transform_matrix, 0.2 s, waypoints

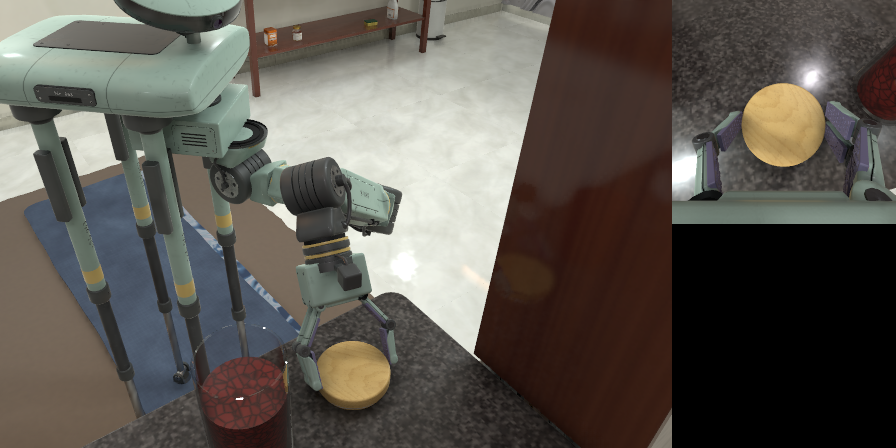R 566 -569 1100, 31 -54 -78, -86 -52 1, 98. Camera 623 -1044 1695, -13 79 -60, 99 17 1
matrix: 0.410 -0.857 0.314 0.566 -0.669 -0.516 -0.535 -0.569 0.620 0.009 -0.784 1.100; gripper: 0.098

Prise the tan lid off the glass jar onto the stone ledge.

matrix: 0.408 -0.857 0.315 0.566 -0.674 -0.516 -0.529 -0.569 0.616 0.003 -0.788 1.098; gripper: 0.120
